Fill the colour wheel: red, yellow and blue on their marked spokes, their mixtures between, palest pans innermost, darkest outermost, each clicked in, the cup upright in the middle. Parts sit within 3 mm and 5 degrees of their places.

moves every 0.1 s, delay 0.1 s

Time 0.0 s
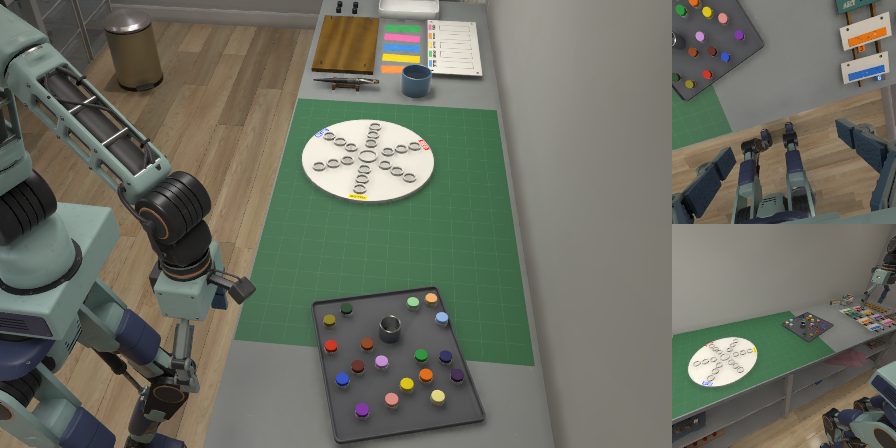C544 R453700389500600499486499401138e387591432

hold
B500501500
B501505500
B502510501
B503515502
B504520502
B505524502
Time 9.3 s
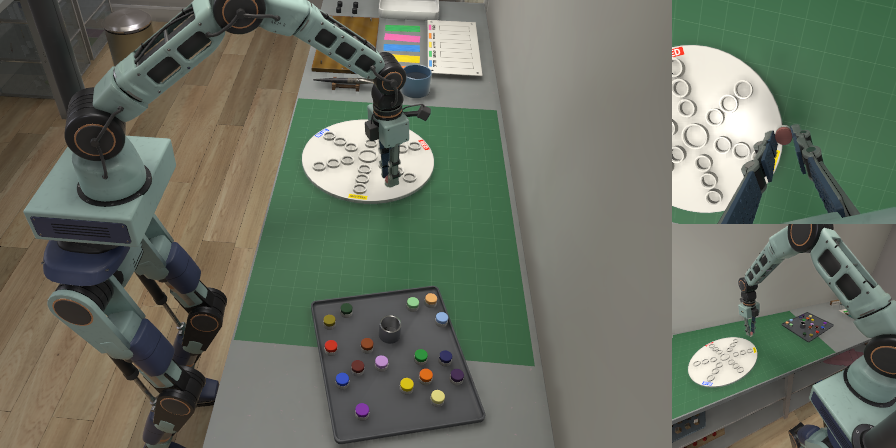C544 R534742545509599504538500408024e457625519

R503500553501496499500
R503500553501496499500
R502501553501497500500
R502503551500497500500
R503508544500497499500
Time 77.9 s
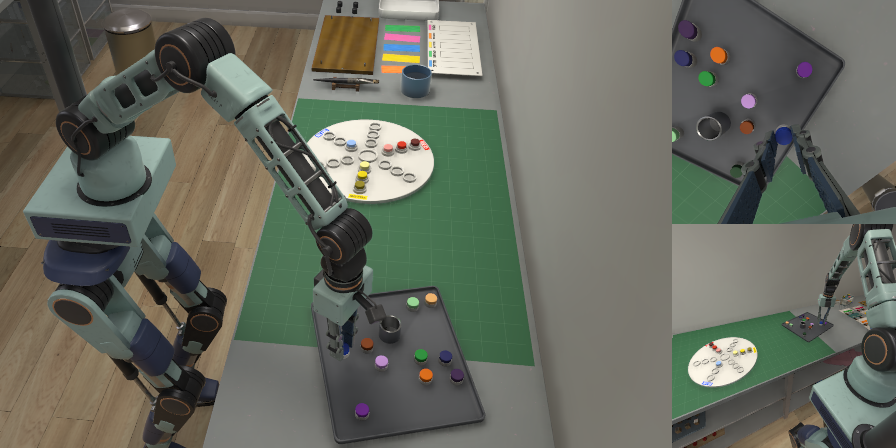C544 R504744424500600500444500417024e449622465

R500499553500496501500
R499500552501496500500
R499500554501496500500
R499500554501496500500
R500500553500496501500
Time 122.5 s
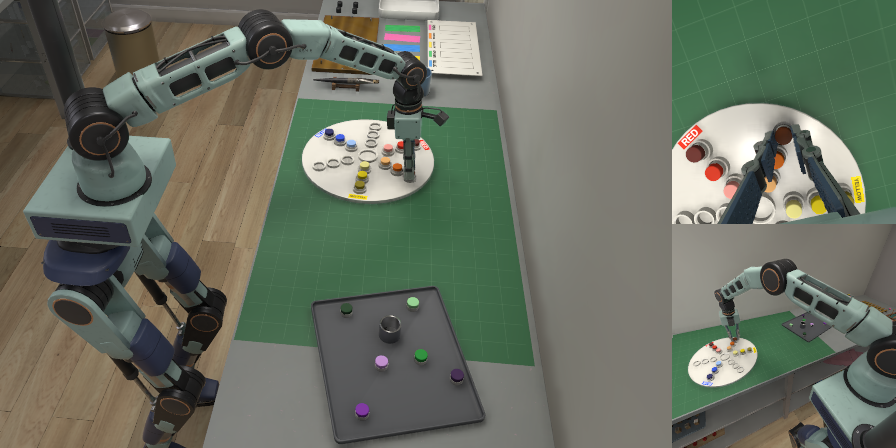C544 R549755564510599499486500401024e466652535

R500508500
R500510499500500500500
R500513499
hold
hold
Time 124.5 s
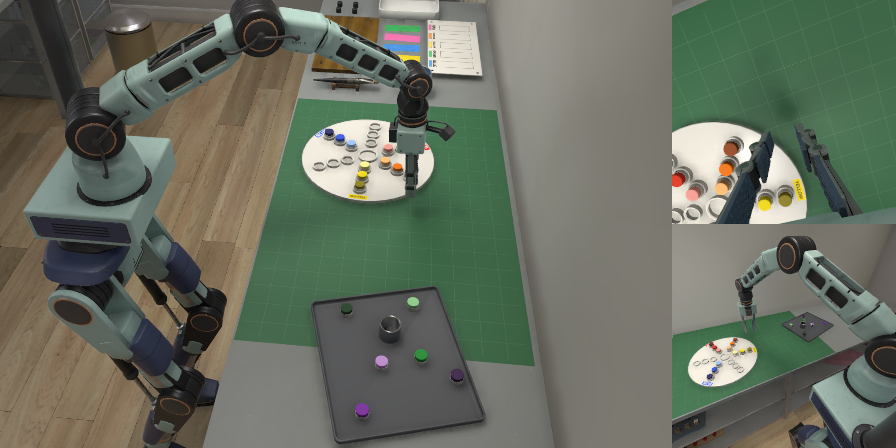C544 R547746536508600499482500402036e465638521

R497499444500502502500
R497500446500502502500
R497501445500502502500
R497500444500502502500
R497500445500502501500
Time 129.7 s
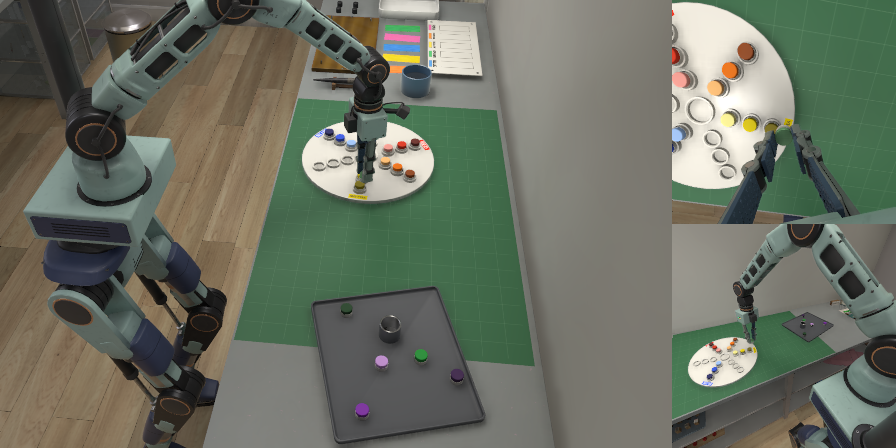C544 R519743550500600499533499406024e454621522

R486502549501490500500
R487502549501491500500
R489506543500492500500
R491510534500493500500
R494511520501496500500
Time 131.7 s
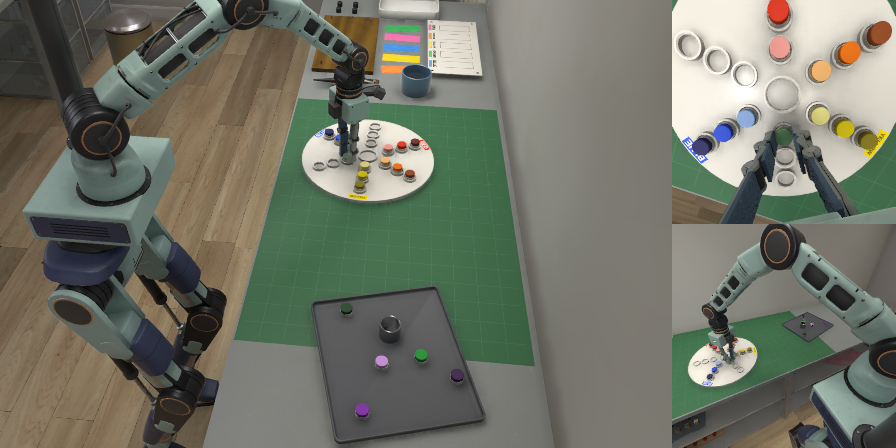C544 R510756582500600500553500415024e455633539

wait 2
R499505499
R500501499499500500511
hold
R500500499
hold
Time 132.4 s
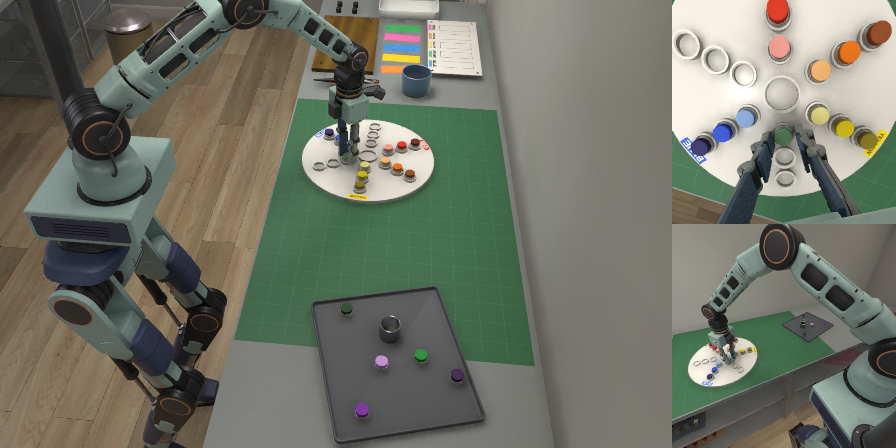C544 R510756582501600499553499415035e455633539

R500498500
R500491500
R501483497500501500500
R504479484500503500500
R506481470500505500500
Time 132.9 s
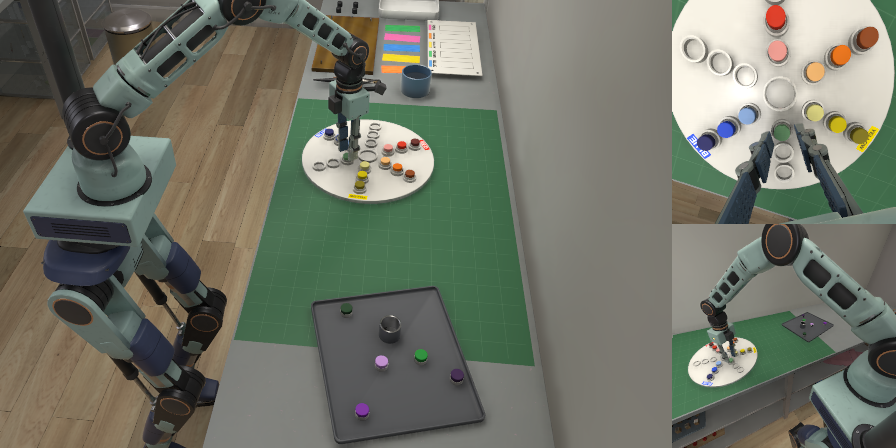C544 R510751581501600499552499415036e454630538

R510487458501508500500
R511494451501509500500
R512498448500509500500
R512500448500510500500
R512500450500510500500
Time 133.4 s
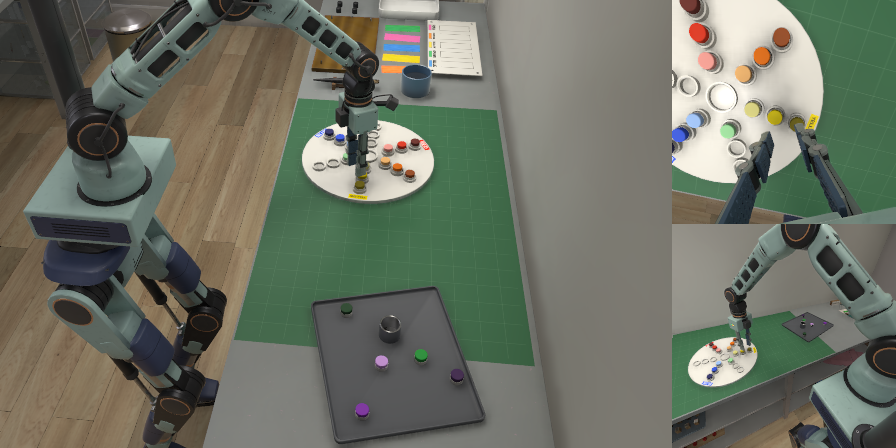C544 R515746555501600500538500408036e453622525

R512500448500509500500
R512500448500509499500
R512500448500510499500
R512500449499510500500
R512501447499509500500
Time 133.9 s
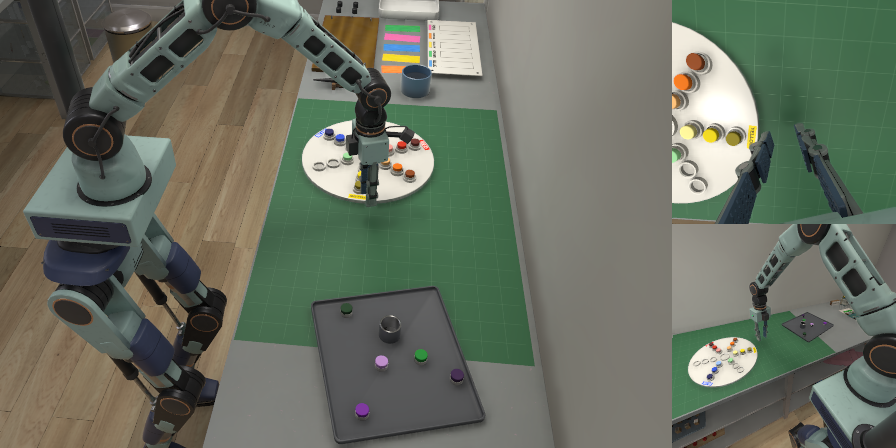C544 R522746527502600501521500402036e455619512

R511501448500509500500
R512500448500510499500
R512499448500510499500
R512500447500509499500
R512500448500509499500
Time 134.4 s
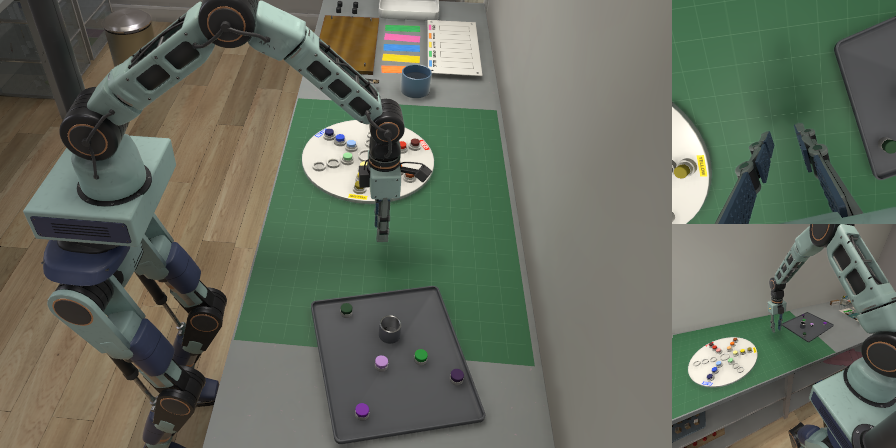C544 R528746498503600500503500400036e457621499

R512501449499509500500
R512500448499510500500
R512500447500510499500
R512500448500509499500
R512500449500509499500
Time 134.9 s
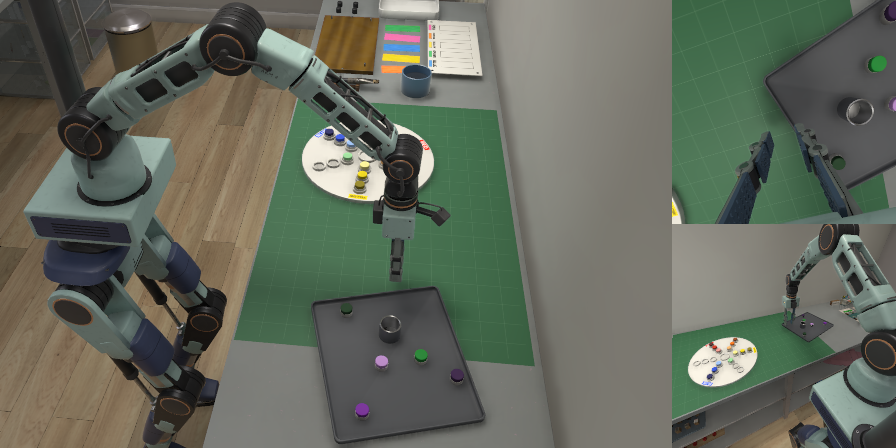C544 R534746469503600500485500401036e460627487

R512501449499509499500
R512500447499510499500
R512501449500510499500
R511502450500509499500
R510505455499508499500
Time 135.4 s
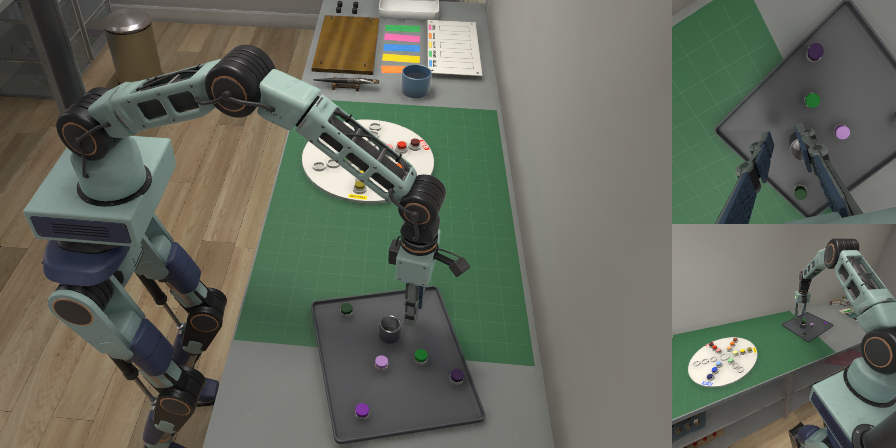C544 R540746441504600499467500406036e463638474

R508507464499507499500
R506510477
R503510489500502500500
R501506496
hold
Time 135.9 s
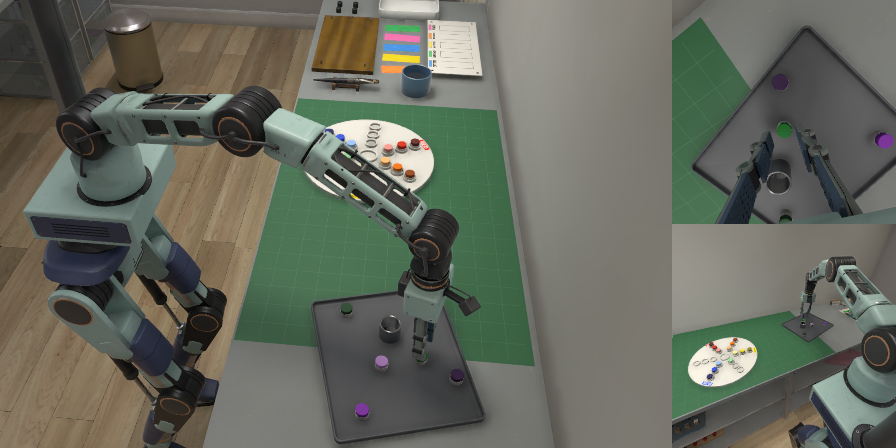C544 R543750427504600498459500409036e466652465

hold
hold
R500509502
R500517502
R500518502
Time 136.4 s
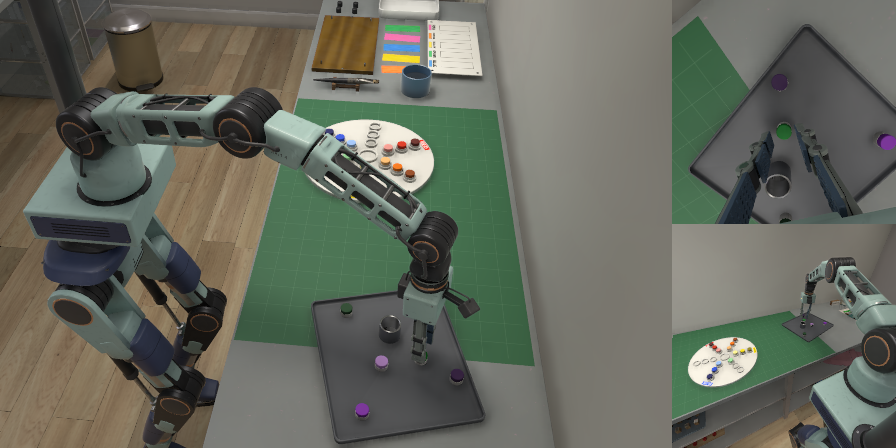C544 R543753427504600498459500409036e466652465

R500512501499500499482
R499507500
R500502499500500500500
hold
R500501500
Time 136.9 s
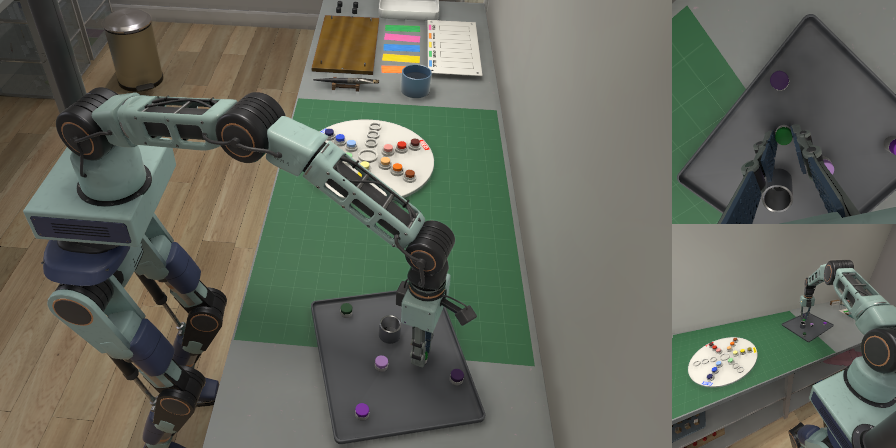C544 R543758427504600498459500409025e467655465

hold
R500501500500500500490
hold
hold
R500492500
R500481501
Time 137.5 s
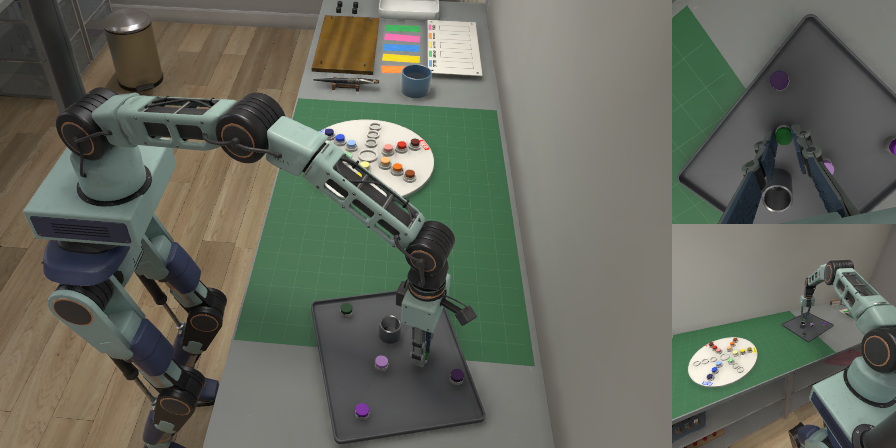C544 R543758427505600498459500409024e467655465

R498471508500498500500
R495468519500496500500
R491475534500494500500
R487486545500492501500
R485494551500490501500
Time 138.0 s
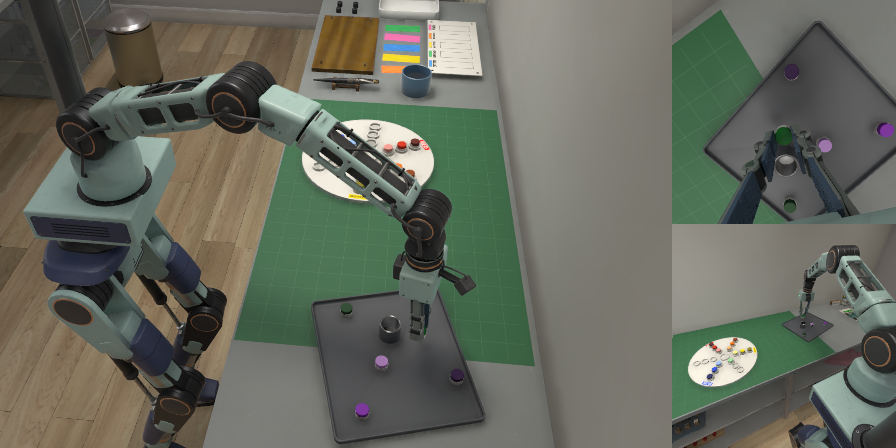C544 R541745436505600498464500407024e463640470

R484497553500490501500
R484499553500490500500
R485500552501490500500
R485500552501490501500
R485500552500491501500
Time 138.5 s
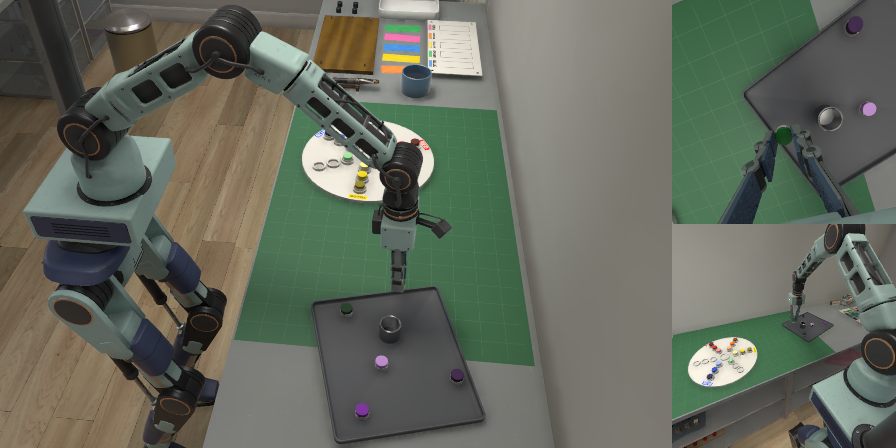C544 R533743464506600499482500402024e458625483

R484500553500491501500
R484500552500490501500
R485500552500490500500
R485500553501490500500
R485500552501490501500
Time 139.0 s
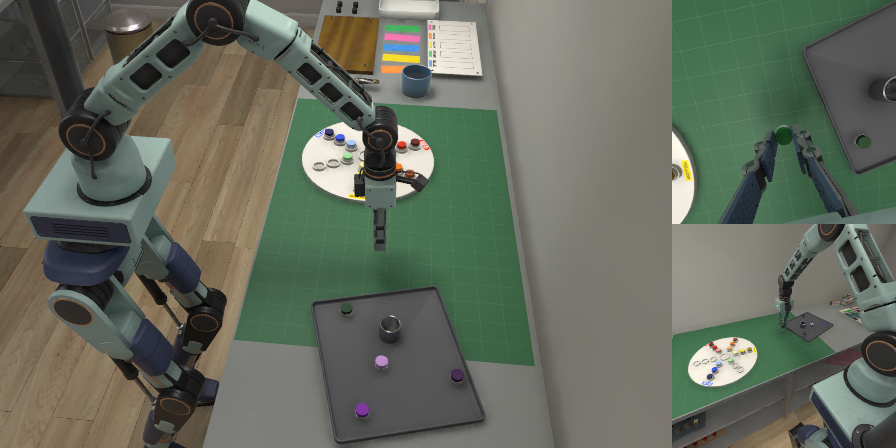C544 R525743493505600499501499400024e453617496

R485500552500490501500
R484500553500490500500
R484500553501491500500
R485499552501491500500
R485500552500490500500
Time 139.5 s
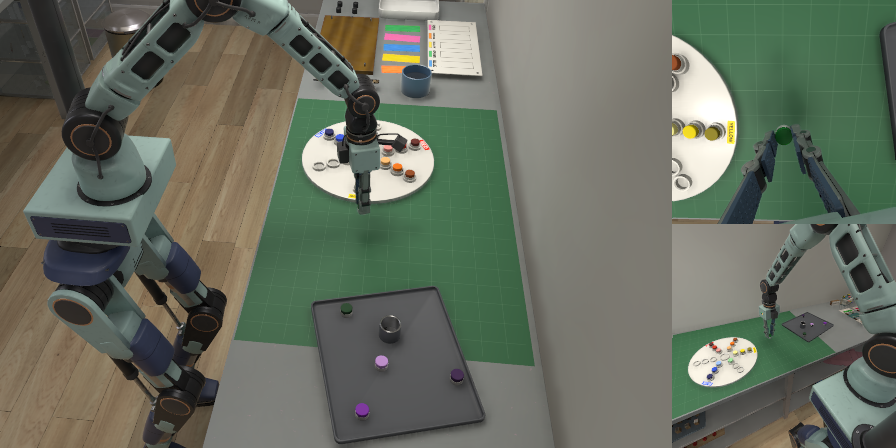C544 R516743522505600501519500402024e450613508

R485500552500490500500
R485500552500490500500
R485500552501490500500
R485500552501490500500
R484501553500490500500
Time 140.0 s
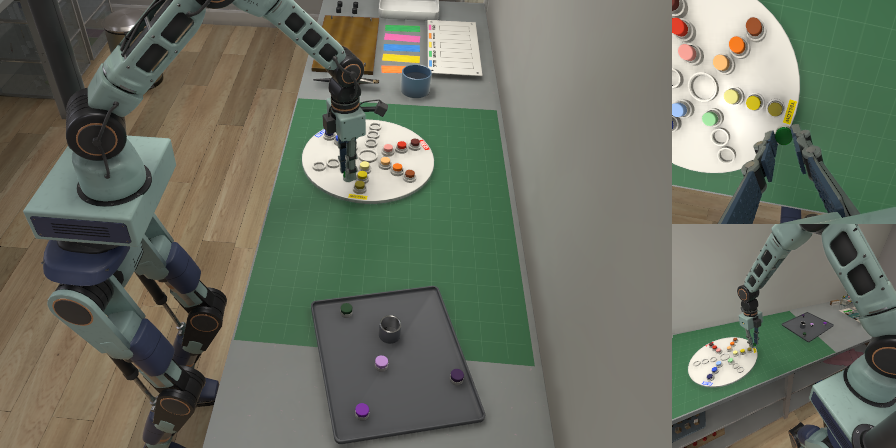C544 R508743551505600502537500407024e447614521

R485502551500491500500
R487506544501492500500
R490510534501494500500
R494511521501496500500
R498510510
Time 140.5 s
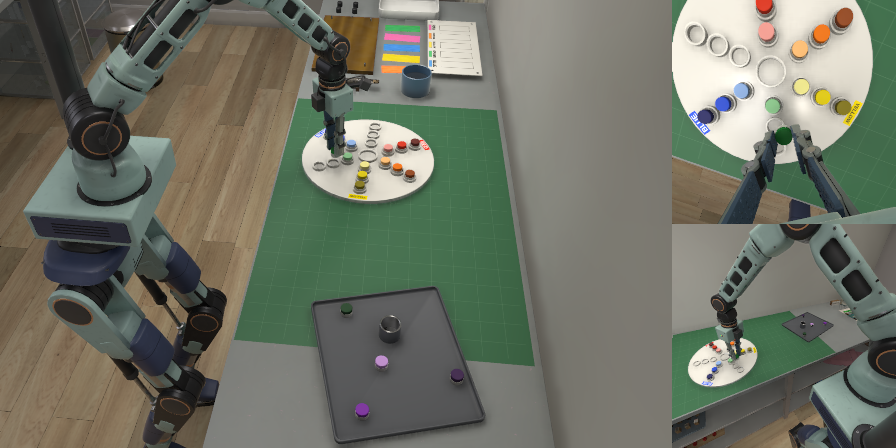C544 R501746576505600502552500414024e446618533

R499506503500499500500
hold
R500500500
hold
hold
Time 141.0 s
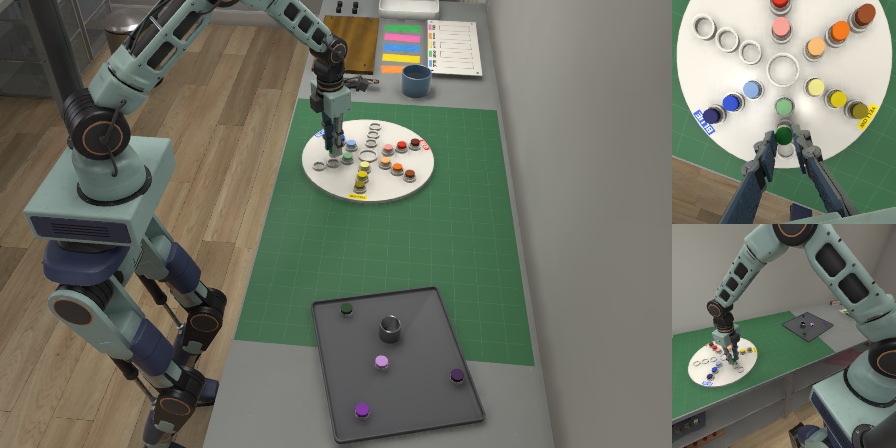C544 R500748579505600503553500415024e447620535

hold
R500508499
R500515498
R500515499
R499510499
R499508500
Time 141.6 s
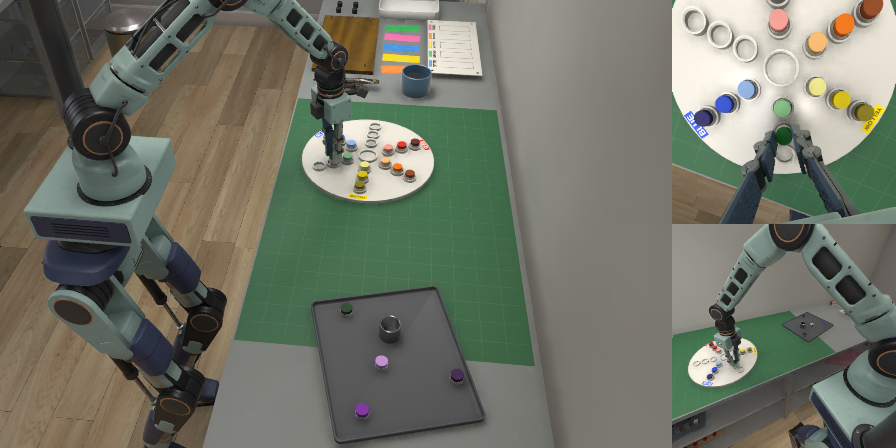C544 R500753578504600502553500415024e449622536

R500508500
R500508500
R500509499
R500510499
hold
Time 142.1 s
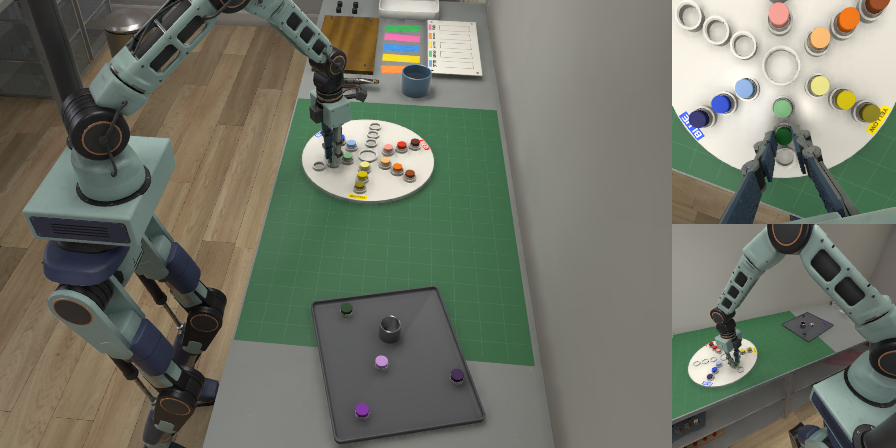C544 R500755579505600503553500415024e449624537

hold
R500505499
R500501499500500501511
R500500499
R500500500500500500500
hold
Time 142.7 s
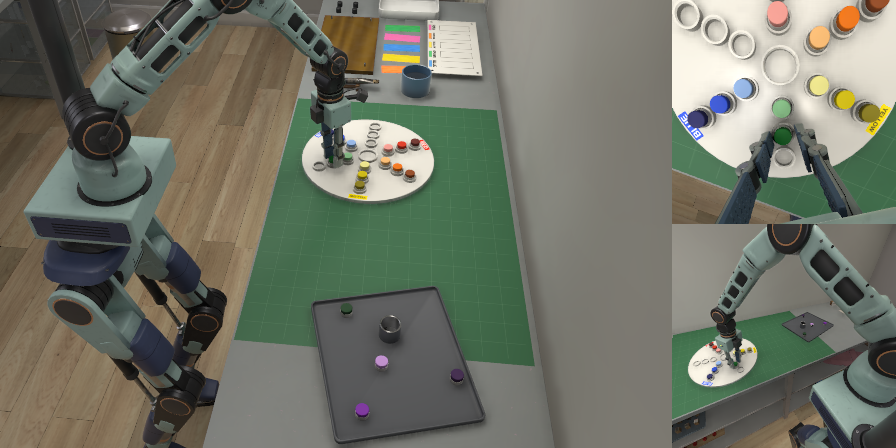C544 R500756578504600503553500415036e450624536

R500498500
R500491499
R500483496500501500500
R501480484500504500500
R502482469500507500500
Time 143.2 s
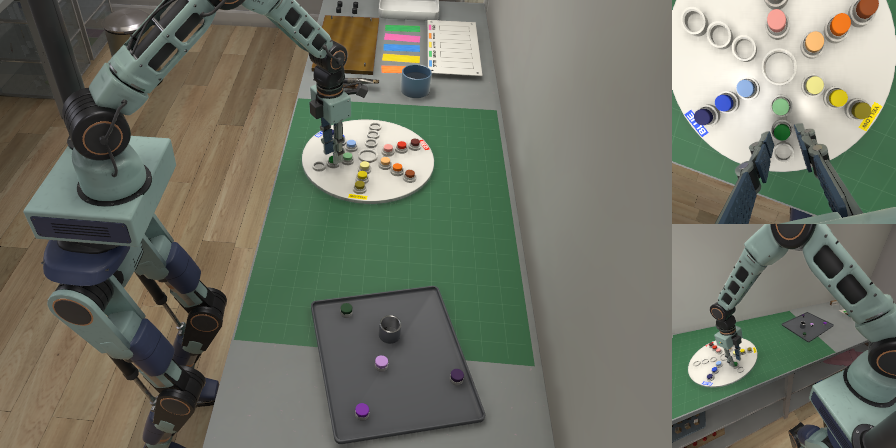C544 R500751577505600503552500415036e448621535

R504488456500509501500
R504494450499510501500
R504498447499511501500
R503500447500512501500
R504500448500511501500
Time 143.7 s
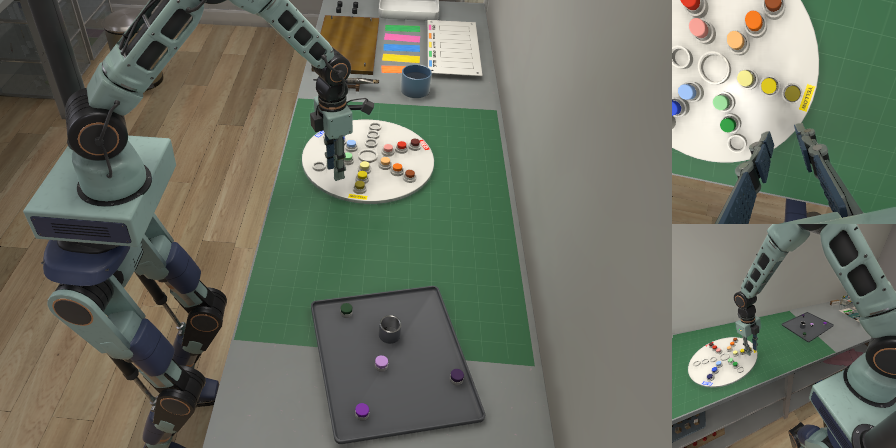C544 R502746551504600502535500407036e445613523

R504500448499511501500
R504500447499511501500
R503501447499511501500
R504500446499512501500
R504500447500512501500
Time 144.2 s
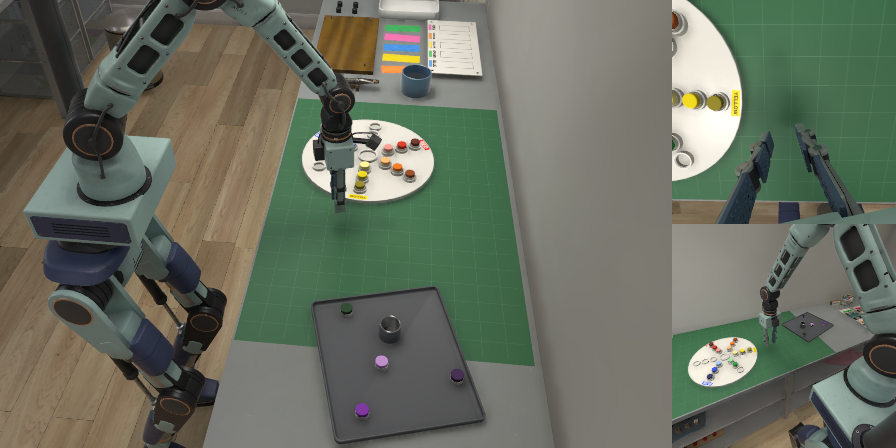C544 R503746522503600500515500401036e446610511

R504500447500511501500
R503500446499511500500
R503500448499511500500
R504500448500511501500
R504501448500511501500
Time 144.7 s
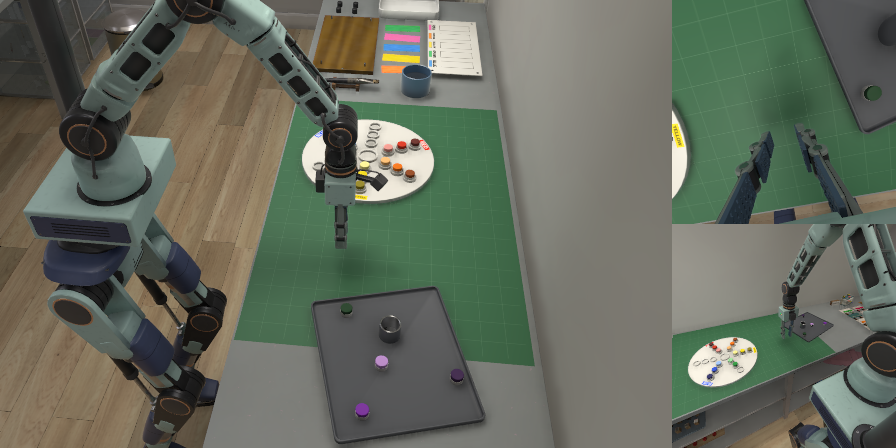C544 R505746493502600500493500400036e446610498

R504501447500512500500
R504500447500512500500
R504501449500511501500
R504505455499509501500
R502508464499507500500
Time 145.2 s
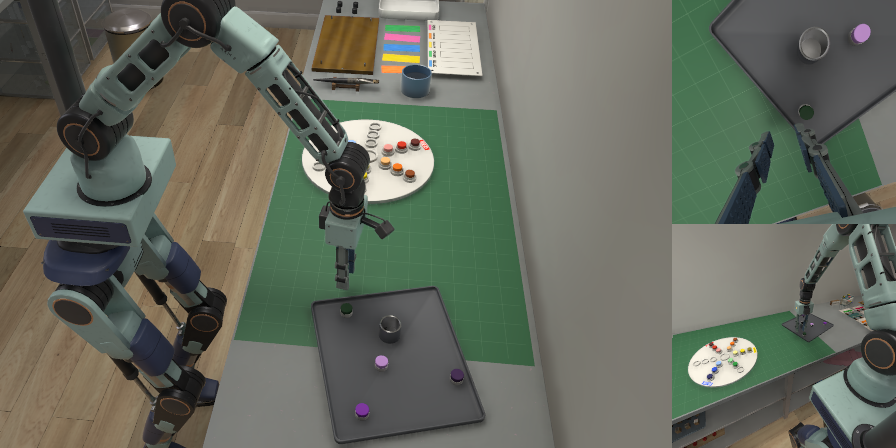C544 R507747465500600501472501404036e448613485

R501509477500505500500
R501509488500503500500
R501506496
hold
hold
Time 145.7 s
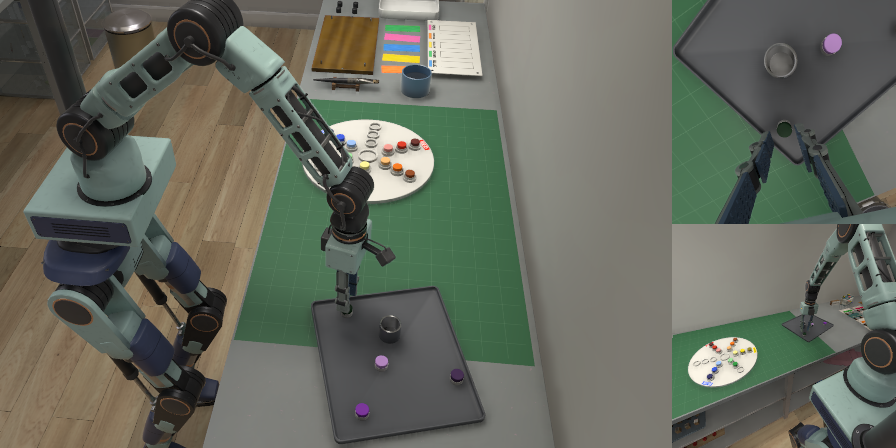C544 R507751456500600500466500406036e451618479

hold
R500509501
R499517501
R500517500
R500512500500500500482
R500506500
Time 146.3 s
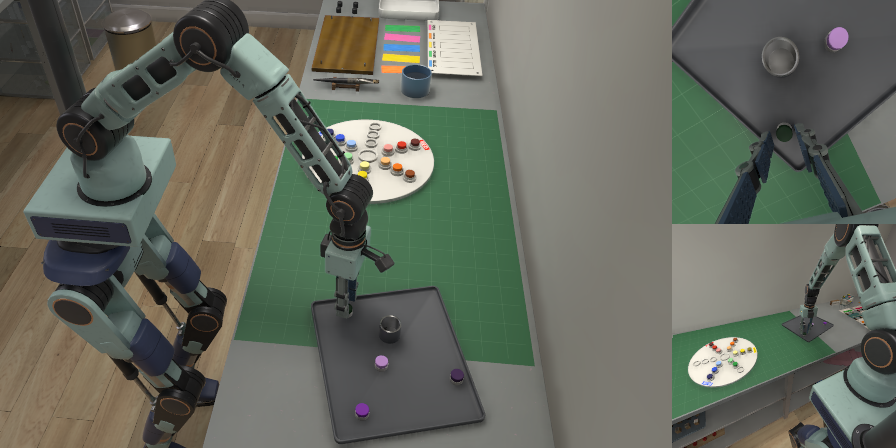C544 R507756456500600500466500406036e453621478

R500503500
hold
hold
hold
hold
R500491500500500500490
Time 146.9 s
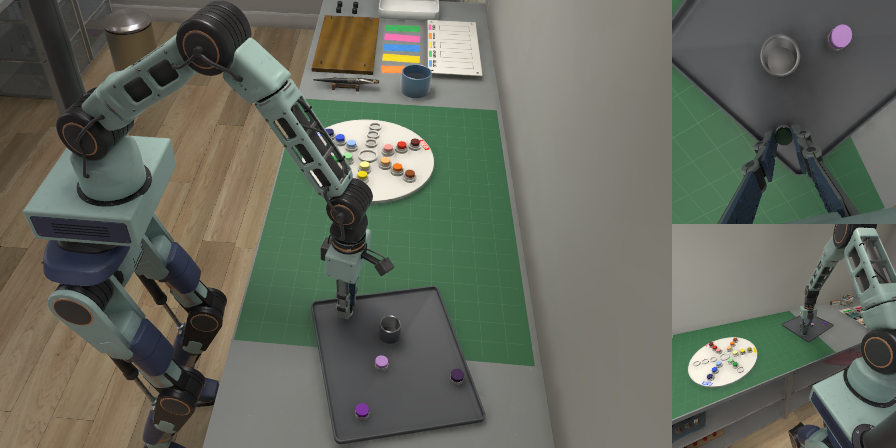C544 R507758456500600500466500406025e454622478

R499481501
R498472508500498500500
R498469518500496500500
R496475534500493500500
R493485547500490501500
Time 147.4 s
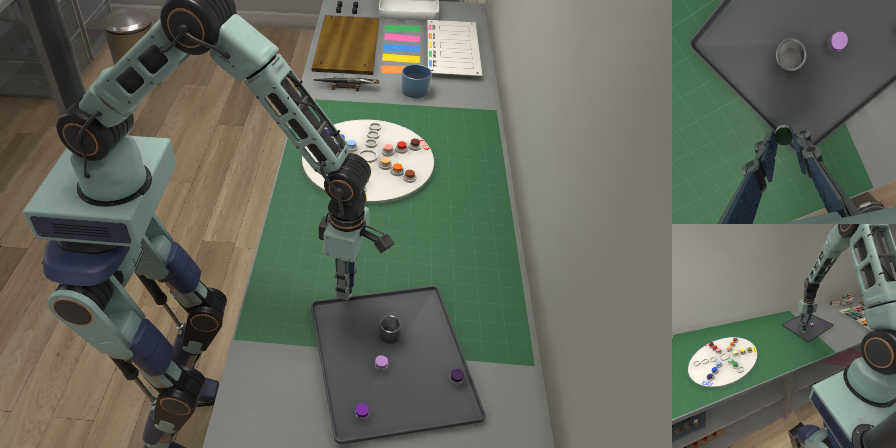C544 R507747460500600500469500405024e448615481

R492494553500488501500
R493499554500488500500
R493500554500488500500
R492500553500489500500
R493500553501489500500
